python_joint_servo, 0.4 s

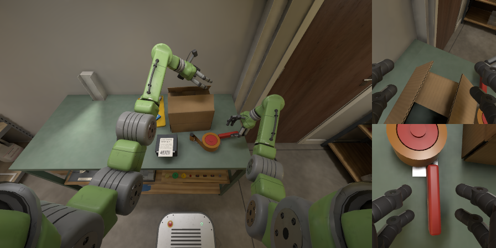R joints 22 15 41 52 85 -144 31, 572 -275 963, 8 45 -89, 97 18 18, 54, tips 19 -35 147, 18 35 146, -18 36 147, -18 -35 147. L joints -10 41 52 19 68 -93 68, 736 -85 1197, 35 -70 -62, -89 -45 0, 100, tips 19 58 146, 18 -58 147, -18 -58 147, -18 58 147. Torso joints 773. Base. Head 0 52. Camera 111 -3 1613, 61 0 -79, 0 -100 0
right.servo_j([0.382, 0.266, 0.708, 0.900, 1.487, -2.509, 0.548])
right.gripper.move(0.054)
right.move_thumb(0.019, -0.035, 0.147)
right.move_index(0.018, 0.035, 0.146)
right.move_middle(-0.018, 0.036, 0.147)
right.move_ring(-0.018, -0.035, 0.147)
left.servo_j([-0.182, 0.714, 0.900, 0.337, 1.182, -1.622, 1.194])
left.gripper.move(0.100)
left.move_thumb(0.019, 0.058, 0.146)
left.move_index(0.018, -0.058, 0.147)
left.move_middle(-0.018, -0.058, 0.147)
left.move_ring(-0.018, 0.058, 0.147)
torso.move(0.773)
base.move(0.000, 0.000, 0.000)
head.move(-0.001, 0.908)

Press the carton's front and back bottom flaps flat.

right.servo_j([0.323, 0.292, 0.518, 0.941, 1.302, -2.273, 0.358])
right.gripper.move(0.039)
right.move_thumb(0.019, -0.026, 0.147)
right.move_index(0.018, 0.027, 0.147)
right.move_middle(-0.018, 0.027, 0.147)
right.move_ring(-0.018, -0.027, 0.147)
left.servo_j([-0.183, 0.710, 0.906, 0.339, 1.181, -1.624, 1.197])
left.move_thumb(0.019, 0.058, 0.147)
head.move(-0.004, 0.907)
